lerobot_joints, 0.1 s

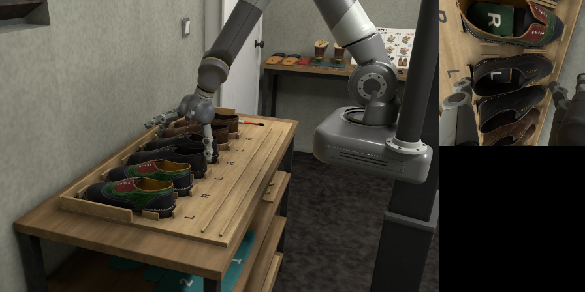R joints -7 28 6 123 -23 9 17, 594 115 122, 36 7 -93, 91 19 37, 152, tips 0 -92 176, 30 124 157, 0 90 178, -30 125 157. Torso joints 852. Base. Camera -135 1151 641, 46 -80 -39, -86 -50 2
{"j1.pos": -7.4, "j2.pos": 27.9, "j3.pos": 5.6, "j4.pos": 122.7, "j5.pos": -22.5, "j6.pos": 9.5, "j7.pos": 17.4, "grip.pos": 100, "thumb_x.pos": 0.0, "thumb_y.pos": -92.3, "thumb_z.pos": 176.0, "index_x.pos": 30.3, "index_y.pos": 124.4, "index_z.pos": 156.9, "middle_x.pos": 0.0, "middle_y.pos": 90.3, "middle_z.pos": 177.9, "ring_x.pos": -30.3, "ring_y.pos": 124.8, "ring_z.pos": 156.9, "t1.pos": 851.8, "forward.pos": 0.0, "left.pos": 0.0, "turn_left.pos": 0.0}

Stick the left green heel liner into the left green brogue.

{"j1.pos": -7.0, "j2.pos": 27.1, "j3.pos": 6.0, "j4.pos": 123.1, "j5.pos": -22.5, "j6.pos": 9.9, "j7.pos": 17.1, "grip.pos": 100, "thumb_x.pos": 0.0, "thumb_y.pos": -91.6, "thumb_z.pos": 176.5, "index_x.pos": 30.3, "index_y.pos": 124.4, "index_z.pos": 156.9, "middle_x.pos": 0.0, "middle_y.pos": 90.3, "middle_z.pos": 177.9, "ring_x.pos": -30.3, "ring_y.pos": 124.3, "ring_z.pos": 156.8, "t1.pos": 851.9, "forward.pos": -0.1, "left.pos": 0.0, "turn_left.pos": 0.0}
